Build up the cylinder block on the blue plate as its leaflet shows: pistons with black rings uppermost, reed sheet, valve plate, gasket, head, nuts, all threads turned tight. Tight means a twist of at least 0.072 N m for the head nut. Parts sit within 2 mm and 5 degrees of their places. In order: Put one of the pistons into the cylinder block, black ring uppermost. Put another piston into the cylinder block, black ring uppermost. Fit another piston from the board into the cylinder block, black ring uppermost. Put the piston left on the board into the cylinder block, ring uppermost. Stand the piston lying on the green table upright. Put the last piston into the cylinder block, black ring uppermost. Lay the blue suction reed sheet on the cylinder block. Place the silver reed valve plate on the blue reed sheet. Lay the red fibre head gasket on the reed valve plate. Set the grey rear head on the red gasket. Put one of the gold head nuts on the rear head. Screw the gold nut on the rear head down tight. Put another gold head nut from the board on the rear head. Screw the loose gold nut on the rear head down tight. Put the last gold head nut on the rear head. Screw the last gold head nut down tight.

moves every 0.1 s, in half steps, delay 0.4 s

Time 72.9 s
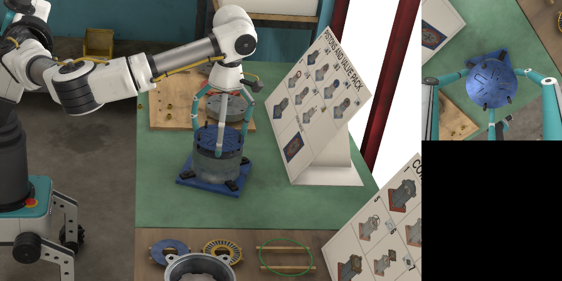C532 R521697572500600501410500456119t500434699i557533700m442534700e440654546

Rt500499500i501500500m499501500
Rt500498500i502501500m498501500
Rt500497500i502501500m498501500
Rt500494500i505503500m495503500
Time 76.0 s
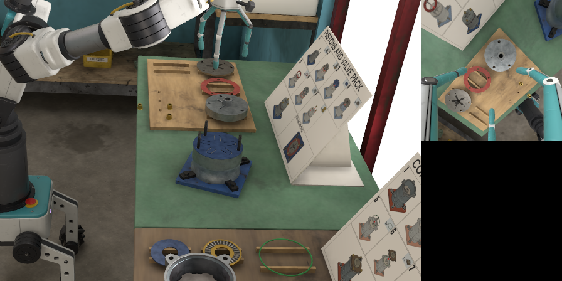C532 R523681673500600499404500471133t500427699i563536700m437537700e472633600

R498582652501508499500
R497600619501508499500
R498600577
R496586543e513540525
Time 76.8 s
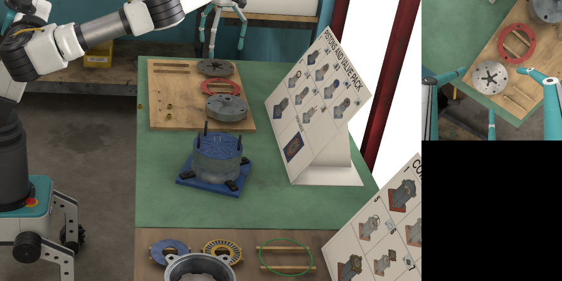C532 R523701714499600499402499478133t500427699i563536700m437537700e479641638

hold
R496500502
hold
hold
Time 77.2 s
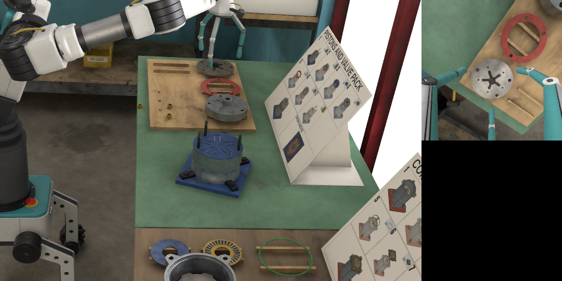C532 R523707715500600500402500478133t500427699i563536700m437537700e479643637

hold
R496508502
R494520500
R496534499
R497538500
R497538500
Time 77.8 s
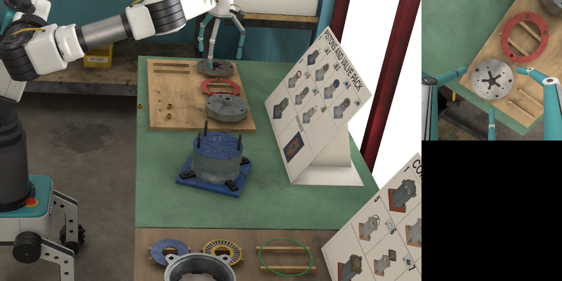C532 R523707715500600500402500478133t500427699i563536700m437537700e480644637

R497534500
R497522500
hold
hold
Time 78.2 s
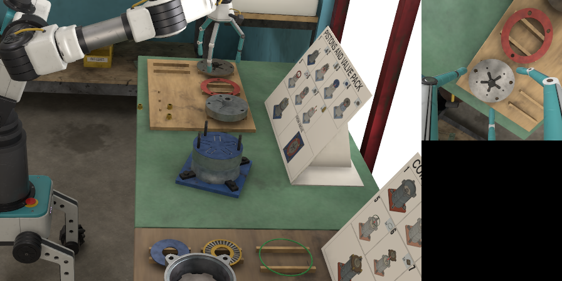C532 R523712715500600500402500478133t500427699i563536700m437537700e481646636

Rt500504501i498499500m501499500
Rt500506501i496498500m503498500
Rt500505500
Rt500503500i496498500m503498500
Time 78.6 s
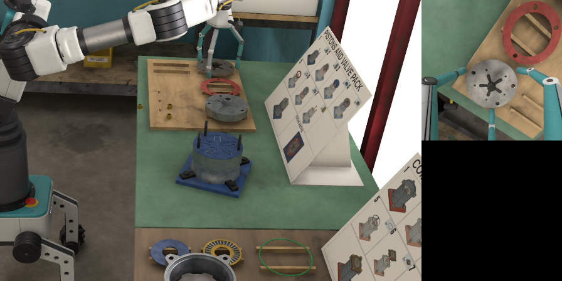C532 R523716715500600500402500478133t500427699i563536700m437537700e481647636

Rt500503500i496498500m503498500
Rt500499500i496498500m503498500
R497498503i496498500m504498500
Ri501500500
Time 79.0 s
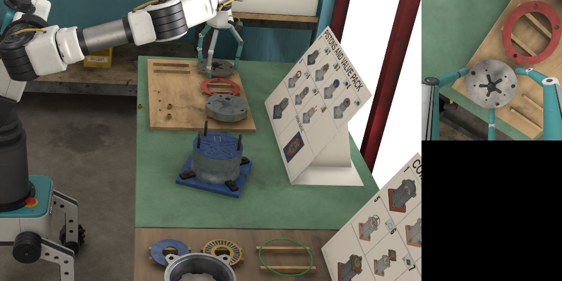C532 R523716715500600500402500478123t500433700i558534700m441534700e481647636

Ri499499500m501500500
Rt500508500i489494500m509495500
Rt500516500i479488500m519489500
Rt500520500i473485499m525485499
Rt500518500
Ri474485499
hold
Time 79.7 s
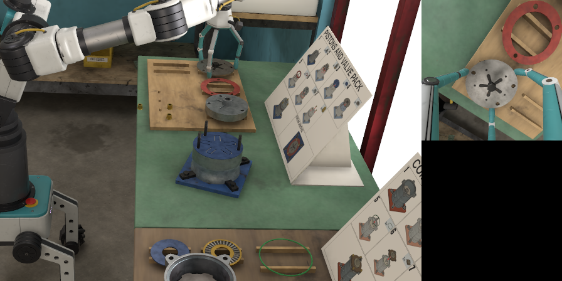C532 R523716715500600500402500478117t500435699i556533699m444533700e481647636

hold
R497478500
R497454500500502500500
R497414494500504500500
R496380483501506499500
R495354455501508499500
R496350421500510500500m525487499
R496366383500512500500
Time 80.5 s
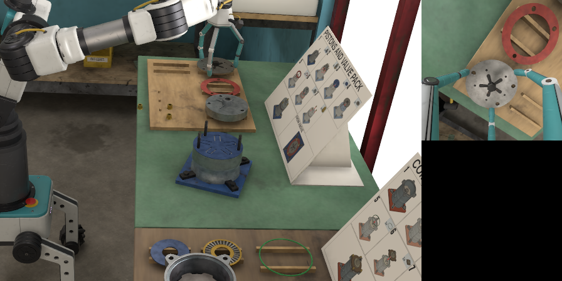C532 R523709715500600500402499479117t500435699i556533699m444532700e480645636

R494392354500512500500
R496426332500514500500e478468361
R495452320499514501500
R495472315499514501500
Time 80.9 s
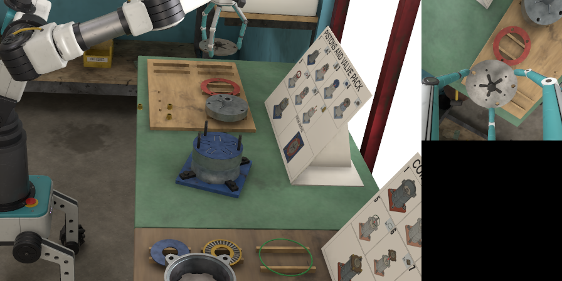C532 R523690705500600500401500484117t500435699i556533699m444533700e477636629

R494484313499512501500
R496492313499512501500
R495494312497512500500
R494494313497514500500
